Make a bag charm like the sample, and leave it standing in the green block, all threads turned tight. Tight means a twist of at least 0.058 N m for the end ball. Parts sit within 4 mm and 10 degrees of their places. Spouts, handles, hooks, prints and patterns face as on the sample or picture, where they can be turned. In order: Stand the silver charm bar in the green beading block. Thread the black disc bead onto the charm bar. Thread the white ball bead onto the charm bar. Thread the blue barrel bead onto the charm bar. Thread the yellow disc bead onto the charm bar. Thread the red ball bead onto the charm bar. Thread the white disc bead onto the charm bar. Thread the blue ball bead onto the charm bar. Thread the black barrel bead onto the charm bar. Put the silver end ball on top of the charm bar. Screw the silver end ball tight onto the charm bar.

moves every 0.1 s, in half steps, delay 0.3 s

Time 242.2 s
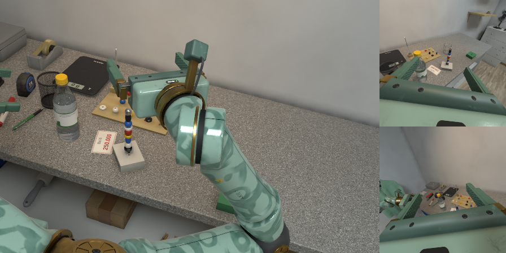C540 R492583391459507591591503541110e550642348 L417631428583529547546511412110e303637388

hold
R499494498e509492484 L499494498
R499480496e519472457 L500480497e499478496
R500464493502500499500e521452439 L499462496e500460493
R500450493e520440437 L499448496e500452493
R498444497e517432444 L499442498e501448494
R498448501e511436453 L500448500e501450494
R501454502e509444460 L500454500e500452493
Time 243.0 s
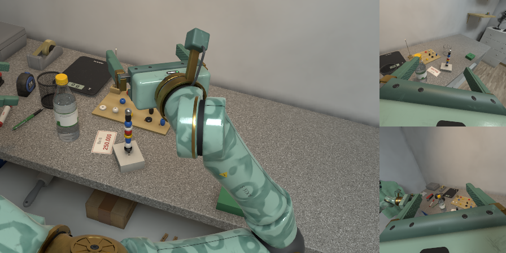C540 R492577391459506591591503541110e553636341 L417625427583529547546511412110e303633388

R501458502e507446461 L500458500e500454493
R501468502e505454462 L501468502e500460493
R501482502e505468462 L500482503e500472493
R501496502498500501500e503484476
Re501494492
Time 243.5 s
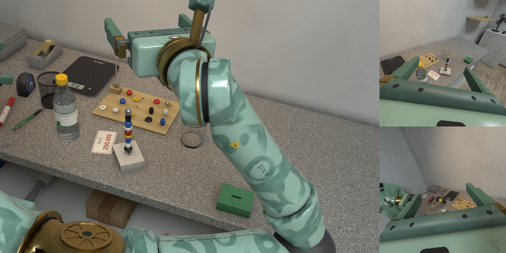C540 R492564391459506591591503541110e556619328 L417612427583529547546511412110e303619386

L500500500
hold
R499498498
B500501498
B500503491
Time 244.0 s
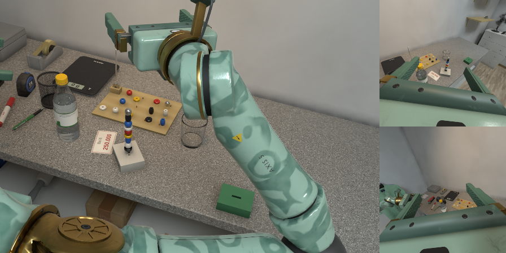C540 R492563391459507591591504541110e557615323 L417611428583529547546511412110e303616385

B501507482
R499498498 B501511472
B502514464
B502517456
B502521448
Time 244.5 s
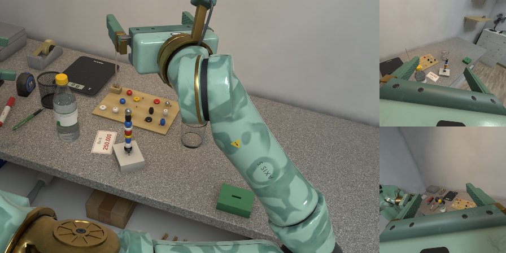C540 R493563389463506593593504537110e556615319 L419611428585529544543511410110e304616389

B503523441
B504526434
B504528429
B504529425
B505530423
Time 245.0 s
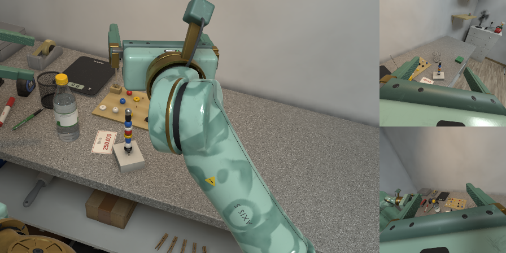C540 R497563378481506598598504519110e546615299 L431611430592529527525511404110e310616411

B505531420
B505532418
B505532417
B505531419
B505531419
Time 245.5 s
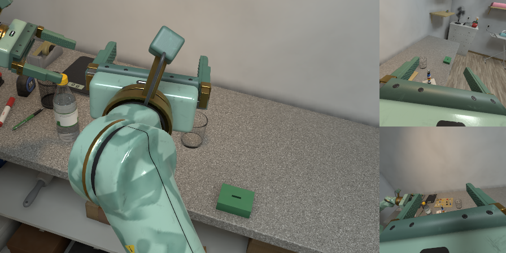C540 R498563360510507599599504490110e524615271 L451611429596529500496511401110e328616445

B505530422
L500500500 B504529426
B504527431
B503525437
B503523443
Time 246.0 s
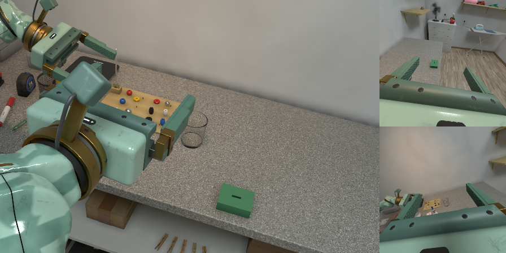C540 R494563342539507592592504461110e492615249 L470611422591529471467511406110e358616474

B502520449
B502516457
B502513466
B501510476
B500506484
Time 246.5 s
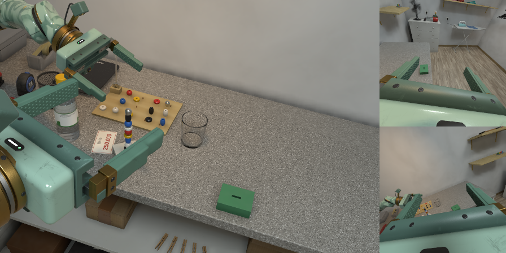C540 R488563330558507581581504442110e464615240 L481611414583529452447511416110e385616489

hold
hold
hold
hold
hold
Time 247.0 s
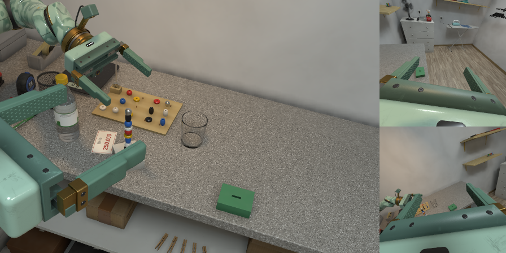C540 R485563327563507577577504437110e453615238 L484611410580529447442511419110e395616493

hold
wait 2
L500498500
L502494503499498498500
L506490508495496496500
L506484513491492494500e491496501
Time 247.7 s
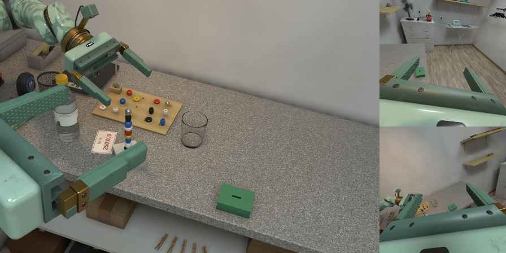C540 R486563327563507577577504437110e454615238 L484611410580529447442511419110e395616493

L509478516489490491500e488494504
L508472519488490489500e485494506
L510468522485490489500e483494507
L509462523482492485500e482494503
L503458522483492483500e477492506
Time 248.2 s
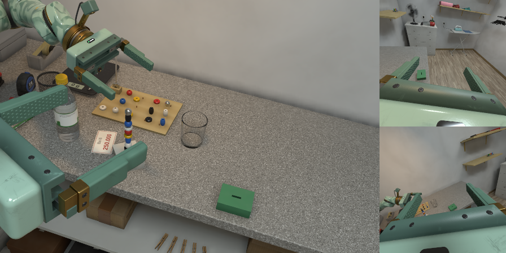C540 R486563327563507577577504437110e454615238 L486608413583522450447509416110e394615493

L498458521482494481500e476492504
L494458519480498482500e473494507
L489458515482504481500e472492505
L482462510486508483500e471488503
L476468504488512486500e471488503
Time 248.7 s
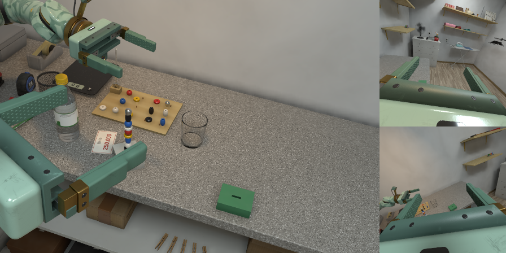C540 R485563327563507577577504437110e454615238 L487598419589503454454502411110e388613494

L470478499490514490500e470486502
L467490494495518493500e467490501
L465502492499520498500e467488501
L463520492505520507500
L467534494511518512500
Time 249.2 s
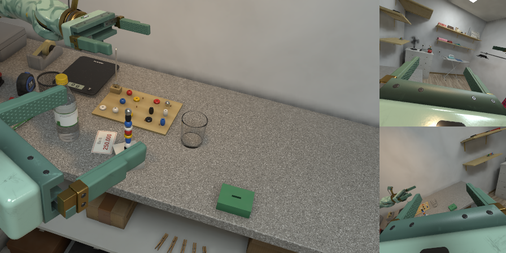C540 R485563327563507577577504437110e454615238 L482589421584485448447497415110e380610495

L470546499514516517500
L471560508517512525500
L474570518519504531500
L480576531521496534500
L485578542522490536500
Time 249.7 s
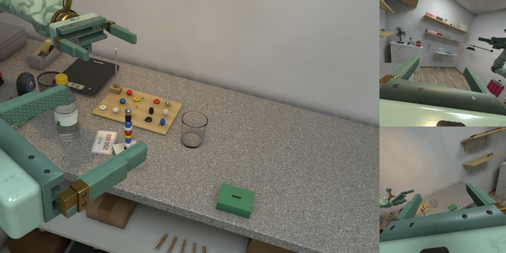C540 R486563327563507577577504437110e454615238 L473596419574494433433497426110e371606495

L489578554521484537500
Re500498500 L489574564521476537500e468484493
L488568574521470534500
L489562578521468529500
L491548582517466525500
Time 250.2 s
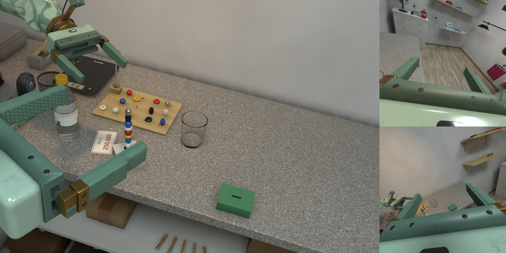C540 R485563327563507577577504437110e454615238 L468616428574529439439490422110e362604493

L490542583515464521500e478494493
L490532580514464517500e479500495
L488522574512464511500
L488516567511466509500
L490512558509472506500
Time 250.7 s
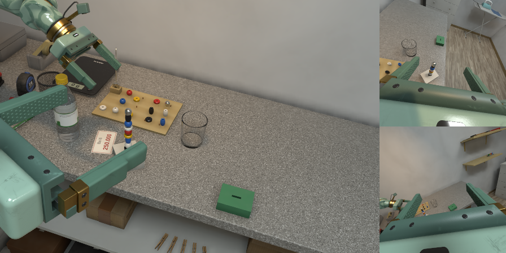C540 R486563327563507577577504437110e454615238 L465632450577556469468491406110e355600491

L492506547506478505500
L492504537505482504500
L494502526504486502500
L496500515503492500500
hold
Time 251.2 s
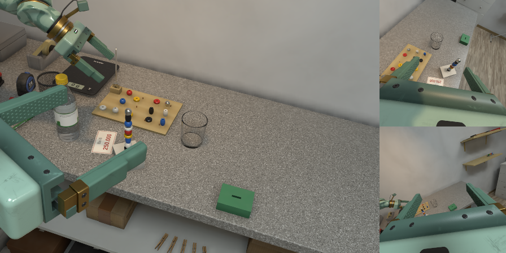C540 R485563327563507577577504437110e453615238 L462636467577564496496498400110e350599490

hold
hold
L494508516500500500460
L485518535500500500460
L475528559499500498460
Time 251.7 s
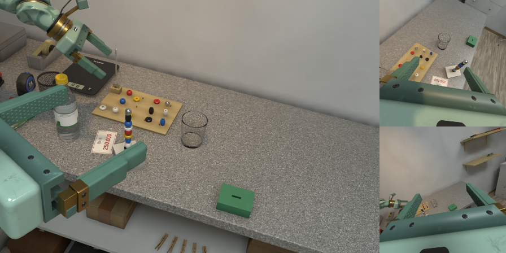C540 R485563327563507577577504437110e453615238 L461636471576564502503500400110e350598489

L470534575499500498472
L466540585
L466544585e476496487
L466548585
L469550581
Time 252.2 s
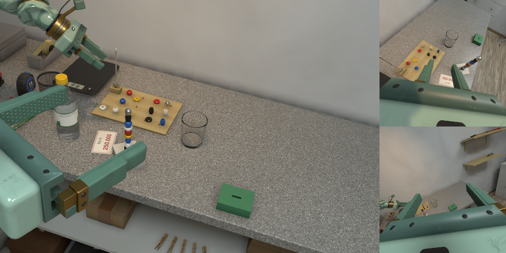C540 R485563327563506577577504437110e453615238 L456643484577564502503499400044e343595486

L467554582
L470556579
L471558577
L471562574502500499500
L475560569
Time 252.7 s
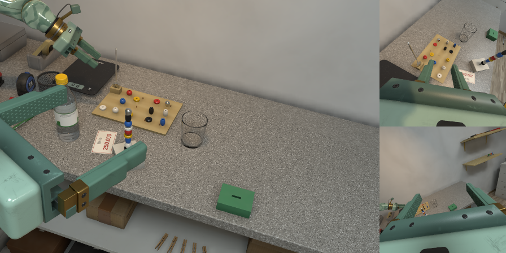C540 R485563327563507577577504437110e454615238 L447657507576564502503499400044e340597485

L483558563
L498546543
L512532521
L512518506
L504508502
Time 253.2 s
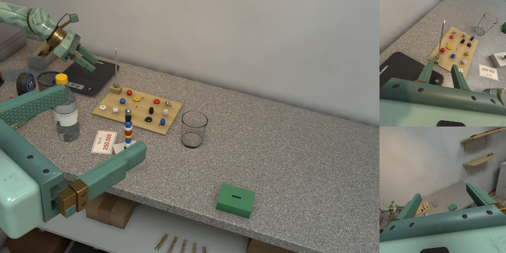C540 R485563327563507577577504437110e454615238 L441673525577564502503500400044e343607487

L500502500
hold
hold
hold
hold
L514510500498498501478
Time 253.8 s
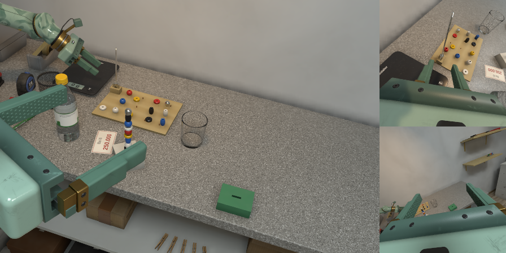C540 R485563327563507577577504437110e454615238 L443677527577564502503500400044e347609489

L531520503496498501500
L547530504496500501500
L555534505496500501500
L552530505497500502500
L541522503
L530516501498500501500
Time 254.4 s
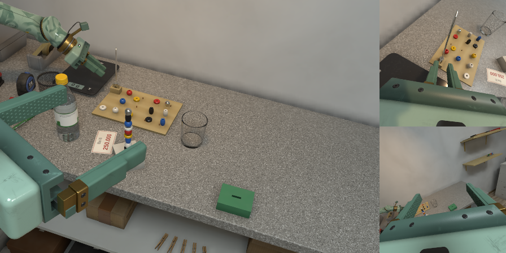C540 R485563327563507577577504437110e454615237 L449681527576565501503498400022e354610491

L524510500
L514506500
hold
hold
L499498498500500500478
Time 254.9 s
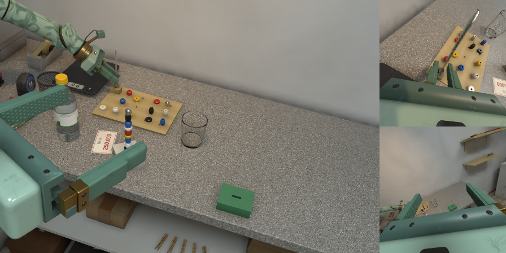C540 R485563327563507577577504437110e454615238 L460686528576565499503495400022e369610494

hold
hold
hold
hold
hold
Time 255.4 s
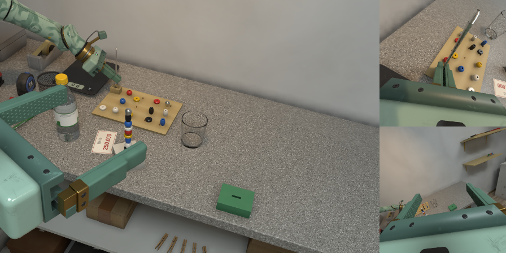C540 R485563327563507577577504437110e454615237 L460687528576566499503495400003e369610495

L498484501
L500466500
L504452495
L510444483
L529446461
L547452438
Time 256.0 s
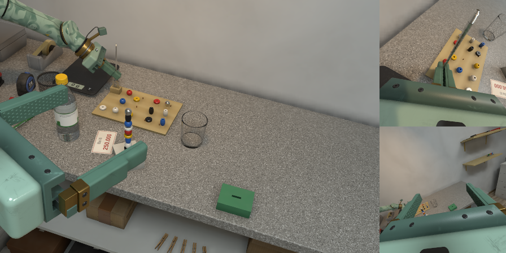C540 R486563327563507577577504437110e454615238 L461682528575566500503496400003e367609494

L559456424
L561460420
L563464419502498499500
L561470420
L564476416
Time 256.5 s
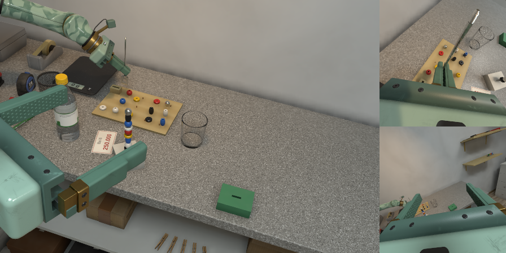C540 R486563327563507577577504437110e454615238 L472669514576565500503496400003e364608494

L564484416
L565490418
L565494415500498500500
L565498418
L565498415
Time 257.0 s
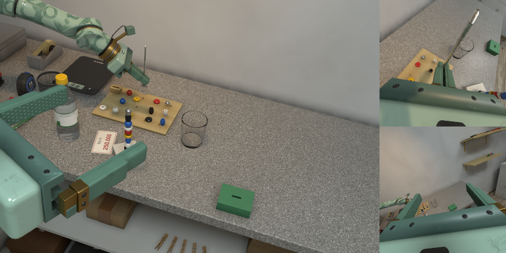C540 R485563327563507577577504437110e454615238 L489663492576565501504496400003e376606495

L565498415502500499500
L564500416
L565502418
L566502417502498499500e593502462
L564504416
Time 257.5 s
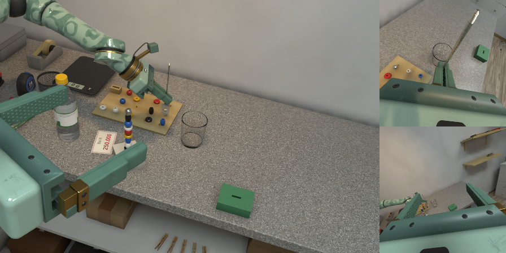C540 R486563327563507577577504437110e454615238 L507663469576565502505497400003e397607493

L564508416
L563516419
L561522420
L561528420502500499500e576520430
L561532420
